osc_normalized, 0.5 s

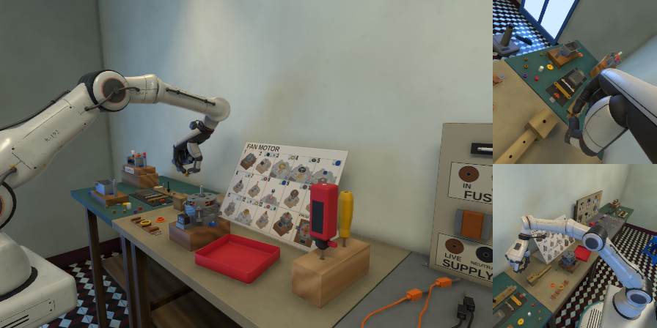R 723 102 131, 1 3 -100, -5 100 3, 0, tips 24 51 154, 26 81 157, 9 62 94, -14 59 84, -30 58 76. Base. Camera -80 -742 366, 81 56 -17, 57 -82 -1

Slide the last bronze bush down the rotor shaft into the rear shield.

[-0.281, -0.387, 0.462, 0.004, -0.005, -0.127, 1.00, 0.000, 0.000, 0.000, 0.000, 0.000, 0.000, 0.000, 0.000, 0.000, 0.000, 0.000, 0.000, 0.000, 0.000, 0.000, 0.000, 0.000, 0.000]
